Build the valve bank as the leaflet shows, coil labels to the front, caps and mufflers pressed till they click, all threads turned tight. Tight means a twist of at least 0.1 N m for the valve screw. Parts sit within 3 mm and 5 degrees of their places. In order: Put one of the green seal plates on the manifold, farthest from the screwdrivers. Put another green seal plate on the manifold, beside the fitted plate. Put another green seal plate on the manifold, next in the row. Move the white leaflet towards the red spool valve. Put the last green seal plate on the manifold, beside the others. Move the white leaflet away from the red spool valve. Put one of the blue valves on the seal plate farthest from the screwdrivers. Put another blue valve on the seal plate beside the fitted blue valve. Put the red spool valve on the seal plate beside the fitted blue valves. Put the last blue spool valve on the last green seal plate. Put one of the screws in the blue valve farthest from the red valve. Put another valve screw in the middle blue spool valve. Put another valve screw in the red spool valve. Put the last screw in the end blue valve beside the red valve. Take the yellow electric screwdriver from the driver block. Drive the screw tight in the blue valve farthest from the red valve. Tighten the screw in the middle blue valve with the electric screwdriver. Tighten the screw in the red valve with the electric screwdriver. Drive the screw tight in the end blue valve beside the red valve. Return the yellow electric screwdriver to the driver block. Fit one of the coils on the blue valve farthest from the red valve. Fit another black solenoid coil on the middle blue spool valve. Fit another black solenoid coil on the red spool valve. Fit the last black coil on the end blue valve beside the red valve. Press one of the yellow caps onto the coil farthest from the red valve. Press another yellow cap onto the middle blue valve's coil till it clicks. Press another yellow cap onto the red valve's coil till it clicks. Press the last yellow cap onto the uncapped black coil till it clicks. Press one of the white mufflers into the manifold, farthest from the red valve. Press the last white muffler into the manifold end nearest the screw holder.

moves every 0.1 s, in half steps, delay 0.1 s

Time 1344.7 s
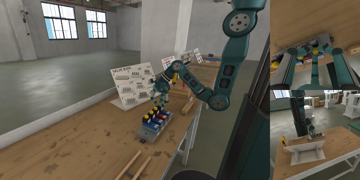C522 R537594436498600504600502504015t500486651i514508651m486508650e603572405

R501488502m498501501
R505468506499504498500t500497501i502501501
R523458536500518500500
R543464568498532501500t500497501m499500501
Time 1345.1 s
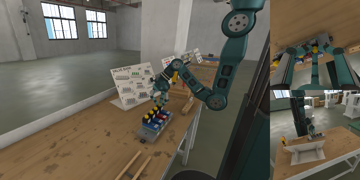C522 R537591437499600503600501503020t500483651i516509651m483510651e601573407

R556476586497540500500t500497501i502501501m499501501
R563488591497544500500t500497501
R569496589499544498500m499501501
R574500582499544498500
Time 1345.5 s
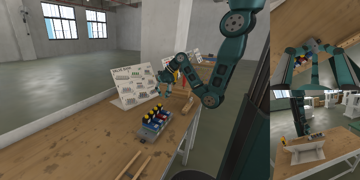C522 R548586453498600502597502476024t500480652i518510652m482510651e598572410

R582504573499544498500
R590508564499544498500t500499500
R597512554500544497500
R600516544500544497500
